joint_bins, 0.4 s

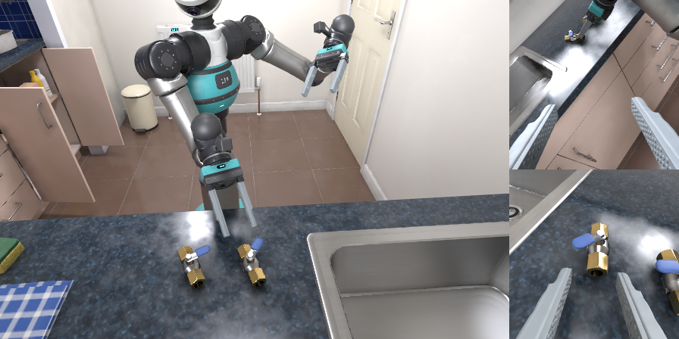R joints 19 -8 23 129 -13 -88 172, 462 -337 51, 73 -35 -58, -43 -90 0, 48. L joints 38 42 -7 123 -82 87 -45, 373 80 184, 23 -82 -52, -93 -2 -38, 80. Torso joints 222. Camera 774 -629 523, -53 59 -61, 75 66 -2

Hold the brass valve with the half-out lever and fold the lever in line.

140 118 146 97 126 158 114 153 128 128 128 128 128 128 128 255 128
